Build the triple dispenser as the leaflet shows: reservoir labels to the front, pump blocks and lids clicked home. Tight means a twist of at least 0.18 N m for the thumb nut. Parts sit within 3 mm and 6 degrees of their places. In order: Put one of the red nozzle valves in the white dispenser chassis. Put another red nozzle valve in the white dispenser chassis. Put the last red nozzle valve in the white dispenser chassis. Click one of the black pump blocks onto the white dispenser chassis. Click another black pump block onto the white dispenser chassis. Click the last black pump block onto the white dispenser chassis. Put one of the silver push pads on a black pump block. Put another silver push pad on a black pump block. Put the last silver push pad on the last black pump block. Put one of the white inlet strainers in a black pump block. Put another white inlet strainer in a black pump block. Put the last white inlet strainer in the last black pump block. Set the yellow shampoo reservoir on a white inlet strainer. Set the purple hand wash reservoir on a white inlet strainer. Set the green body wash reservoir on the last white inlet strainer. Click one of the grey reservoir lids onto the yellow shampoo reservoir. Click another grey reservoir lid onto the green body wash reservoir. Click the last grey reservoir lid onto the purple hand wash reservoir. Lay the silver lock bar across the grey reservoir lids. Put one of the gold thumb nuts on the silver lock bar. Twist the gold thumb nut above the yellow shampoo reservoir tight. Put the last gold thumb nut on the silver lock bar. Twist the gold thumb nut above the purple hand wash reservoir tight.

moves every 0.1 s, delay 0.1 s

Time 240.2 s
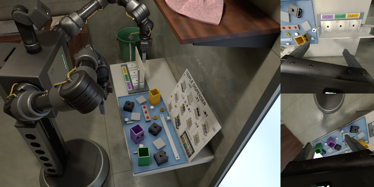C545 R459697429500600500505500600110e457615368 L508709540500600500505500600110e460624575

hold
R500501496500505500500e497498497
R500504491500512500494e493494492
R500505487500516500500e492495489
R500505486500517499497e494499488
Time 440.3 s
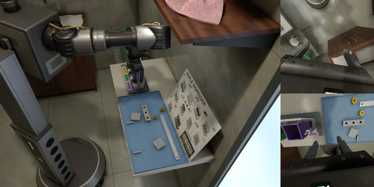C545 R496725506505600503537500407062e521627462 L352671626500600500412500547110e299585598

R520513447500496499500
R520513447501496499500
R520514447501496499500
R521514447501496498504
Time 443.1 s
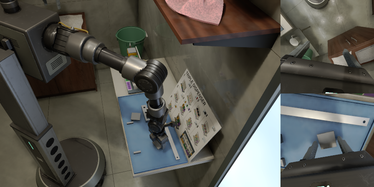C545 R528767418511599508555500417066e510636408 L352671626500600500412500547110e299586598

hold
hold
hold
R500500500500500500478
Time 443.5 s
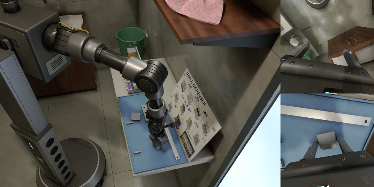C545 R528769418512599508555500417066e511637410 L352671626500600500412500547110e299586598

hold
hold
hold
hold
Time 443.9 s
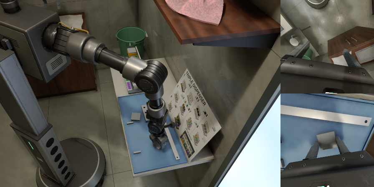C545 R528769418511599508555500416055e511637410 L352671626500600500412500547110e299586598

hold
R500496500
R500490500
R498481506
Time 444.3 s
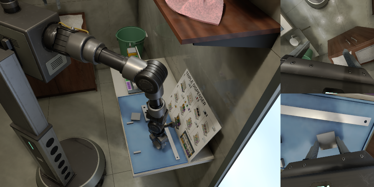C545 R528768418511599508555500417055e511637409 L353671626500600500412500547110e299586598

R494472515e493477484 Le500500500
R490467526500501500500
R487468535500502500500
R485470544500503500500
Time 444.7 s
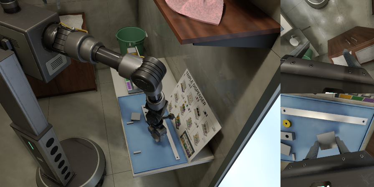C545 R526758423512599507555500416055e508628403 L353671625500600500412500547110e299586598

R482473545500504501500
R481475546500504501500
R481477547500504500500
R480479547500504500500
